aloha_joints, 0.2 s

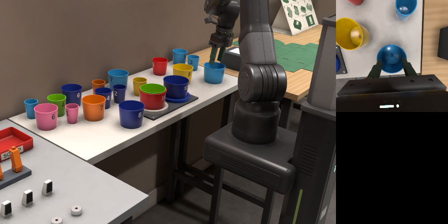R joints 37 37 88 7 48 -42, 439 -345 895, 16 0 -99, 1 -100 0, 53. Torso joints 414. Base. Camera -489 1200 1478, 54 -72 -42, -78 -62 6
[0.653, 0.644, 1.531, 0.128, 0.843, -0.739, 0.48, 0.414, 0.000, 0.000, 0.000]

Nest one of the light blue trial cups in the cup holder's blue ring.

[0.652, 0.650, 1.534, 0.128, 0.834, -0.739, 0.48, 0.414, 0.000, 0.000, -0.001]
